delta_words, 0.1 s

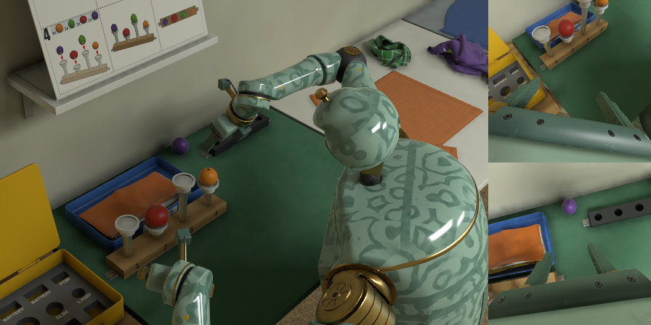R 10 1044 1457, -36 87 33, 67 -1 75, 68. L -66 1039 977, -18 68 71, 97 26 -1, 110. Base. Camera 1172, 4 60 80, 100 -7 0

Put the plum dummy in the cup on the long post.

R left 20 down 13 away 32 tipaway 0 L right 0 open 1 B500500500
